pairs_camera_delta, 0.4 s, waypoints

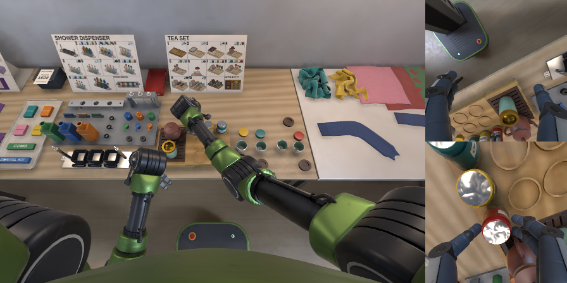R -86 -78 956, 0 47 88, -31 84 -45, 50, tips 0 -33 145, 12 34 147, -12 33 146. L -232 126 757, 0 47 88, -82 -50 26, 126, tips 0 75 145, 12 -74 146, -12 -74 146. Base. Head 0 62. Camera 1694, 0 -47 -88

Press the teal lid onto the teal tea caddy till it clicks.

R: position x=+0 y=-2 z=-5 grip=+8 thumb thumb_x=+0 thumb_y=-4 thumb_z=+0 index index_x=+0 index_y=+2 index_z=+0 middle middle_x=+0 middle_y=+3 middle_z=+0 | L: position x=+0 y=+0 z=+0 rotation rx=-0.1 ry=+0.0 rz=+0.0 thumb thumb_x=+0 thumb_y=+1 thumb_z=+0 index index_x=+0 index_y=+0 index_z=+0 middle middle_x=+0 middle_y=+0 middle_z=+0 | base forward=+0 left=+0 turn_left=+0.0 | head pan=-0.1 tilt=-0.1
